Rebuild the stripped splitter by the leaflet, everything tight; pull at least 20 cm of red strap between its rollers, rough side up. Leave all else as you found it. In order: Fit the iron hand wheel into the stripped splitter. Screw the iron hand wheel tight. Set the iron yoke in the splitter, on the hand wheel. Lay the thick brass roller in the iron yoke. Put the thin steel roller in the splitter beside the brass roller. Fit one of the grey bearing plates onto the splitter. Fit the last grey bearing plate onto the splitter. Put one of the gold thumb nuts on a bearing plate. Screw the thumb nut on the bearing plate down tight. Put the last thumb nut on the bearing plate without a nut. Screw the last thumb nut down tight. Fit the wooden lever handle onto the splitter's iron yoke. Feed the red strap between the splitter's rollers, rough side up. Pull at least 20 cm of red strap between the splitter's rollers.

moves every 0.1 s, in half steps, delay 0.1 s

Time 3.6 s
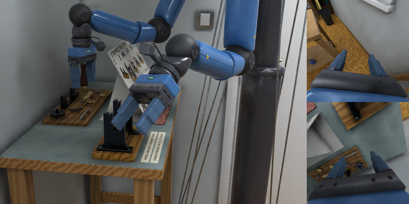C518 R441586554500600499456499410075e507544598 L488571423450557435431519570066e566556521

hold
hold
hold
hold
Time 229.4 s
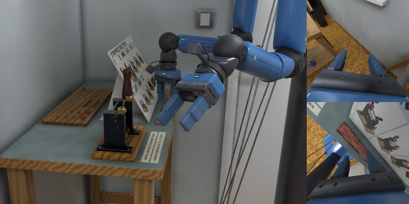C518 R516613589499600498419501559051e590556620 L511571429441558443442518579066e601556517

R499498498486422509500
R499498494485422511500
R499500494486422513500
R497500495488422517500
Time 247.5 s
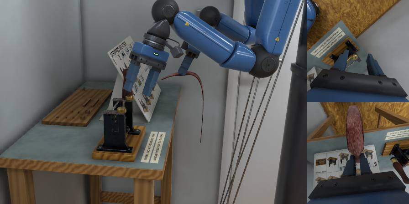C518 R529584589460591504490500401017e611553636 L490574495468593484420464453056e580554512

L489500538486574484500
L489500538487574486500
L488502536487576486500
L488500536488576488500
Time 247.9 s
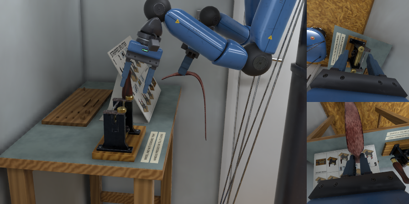C518 R529584589460591504490500401017e611553636 L487574503472596490404473508056e575553512

L489500538489576490500
L489500538490576492500
L490500535492572493500
L492498526495556494500
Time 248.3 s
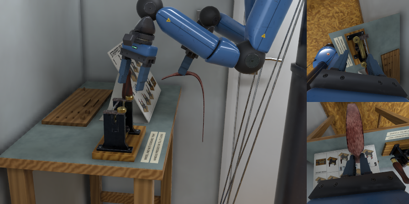C518 R529584589460591504490500401017e611553636 L484575511477597497424484563056e570552513

L494498516497536497500
L497500508498518501500
hold
L501500502500500500500
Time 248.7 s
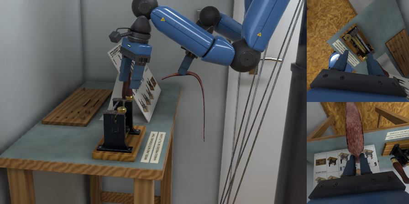C518 R529584589460591504490500400017e611553636 L483575515479598500446488583056e568551514

hold
hold
hold
hold
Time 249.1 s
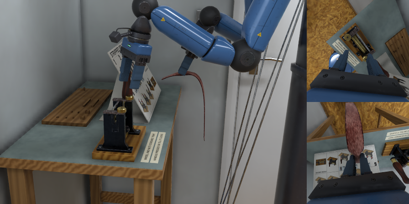C518 R529584589460591504490500400017e611553636 L483575516479598500446488583056e568551514

B500501500
B502507499
B505517499
B509528498
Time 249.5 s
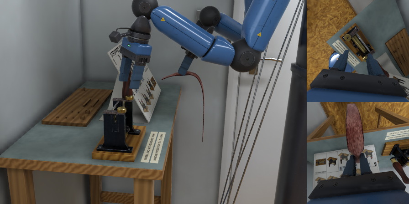C518 R529584589460591504490500401017e611553635 L483574515479598500446488583056e567551513

B512537497
L496504486 B515546496
B516552496
B518557496
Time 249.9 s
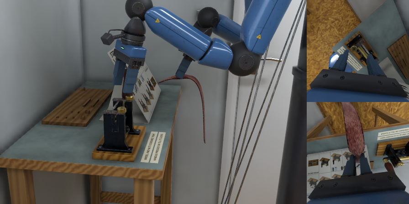C518 R525584574460591504489499401017e607553619 L478574501479598500447488584056e563551498

B519560495
B519561495
B519561495
B519559495
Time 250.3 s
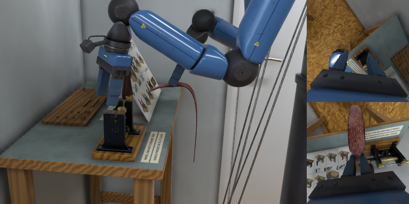C518 R517584548460591505488500401017e601553593 L470575475479598501448488585056e554551472

B518555495
B516550496
B513543497
B510535498
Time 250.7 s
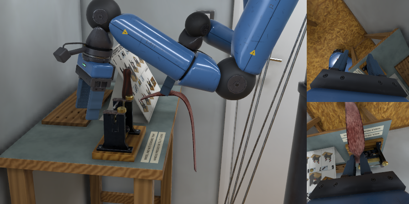C518 R510584523460591506486500401017e594553568 L461575451479598501449488585056e546551447

B508525498
B505515498
hold
hold
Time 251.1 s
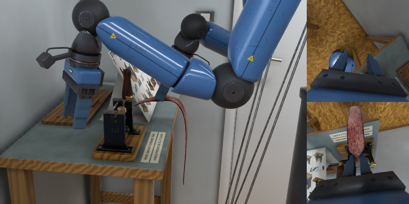C518 R506584512460591506485500401017e591553556 L457575440479598502450488586056e542551436

hold
hold
hold
hold
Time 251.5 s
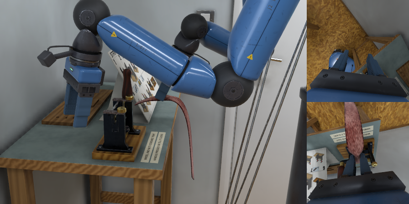C518 R507584513460591505485500401017e591553556 L457574442479598501450488586056e542551436

B500500500
hold
hold
hold
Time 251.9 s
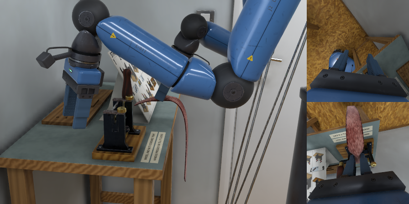C518 R506584512460591506486500401017e591553556 L457575441479598501450488586056e542551436

hold
hold
R488502499 L501502520499506498500
R478506500 L503506546498512496500
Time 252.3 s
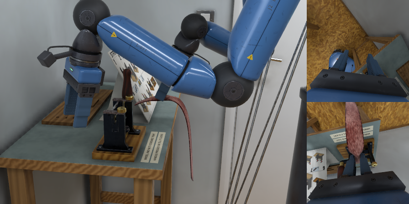C518 R507584513460591506485500401017e591553556 L457575442479598501450488586056e542551436

R476508501 L506510571495518496500
R479508504500498500500 L506512594495522494500
R486504503 L507512605495526491500
R492502502 L510514605495526491500
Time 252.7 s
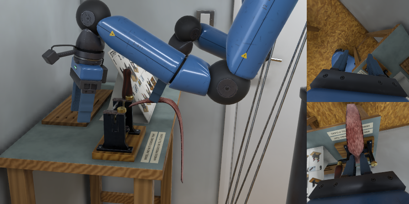C518 R502586513460591506486500401017e589554553 L458577456483598501461492592056e540550441

L510512603496526493500
L510512601498526492500
L508512602498526492500
L509512604498526492500
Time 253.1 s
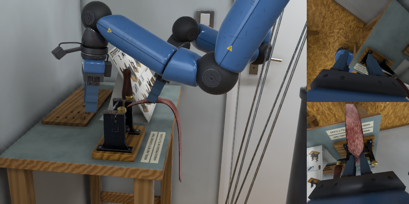C518 R500586513460591505486500401017e588554552 L460580480489599500480498598056e536547449

L509512604500526491500
L508512602500526491500
L508512597501526493500
L508510588499522494500
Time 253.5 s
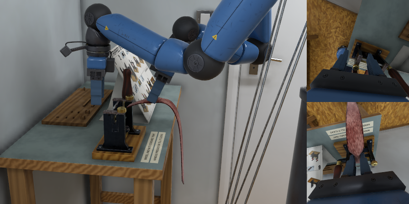C518 R500586513460591505486500401017e588554552 L462583502496600500500500600056e530542461

L506506564500516496500
L504504538501510497500
L502502517502504499500
L500500504
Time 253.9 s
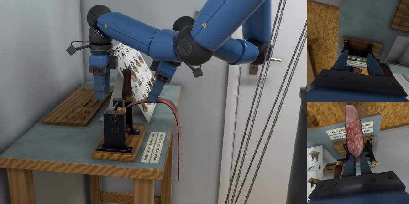C518 R500586513460591505486500401017e588554552 L463585517500600499513501599056e526536469

hold
L500498500
hold
hold
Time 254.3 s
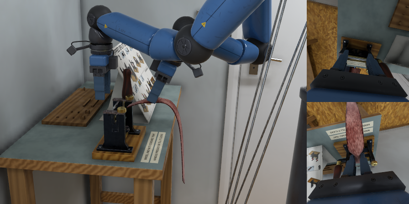C518 R501586513460591505486500401017e588554552 L463585518500600500514500599056e526535469

hold
hold
hold
hold
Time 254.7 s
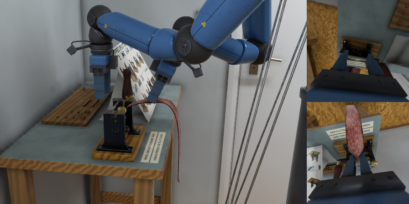C518 R501586513460591505486500401017e588554552 L463585518500600500514500599056e526535469

hold
hold
hold
L500500500
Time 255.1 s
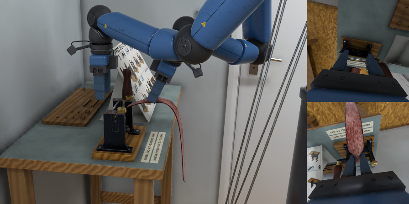C518 R501586513460591505486500401017e588554552 L463585518500600500514500599056e526535469

hold
hold
hold
hold
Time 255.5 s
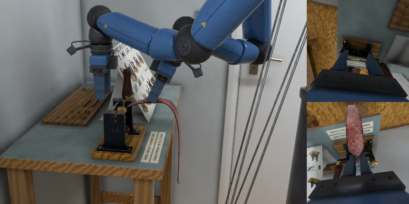C518 R501586513460591505486500401017e588554552 L463585518500600500514500599056e526535469

hold
hold
hold
hold
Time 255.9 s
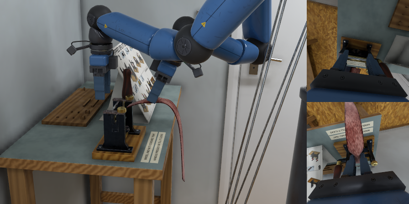C518 R501586513460591505486500401017e588554552 L463585518500600500514500599056e526535469

hold
hold
hold
hold
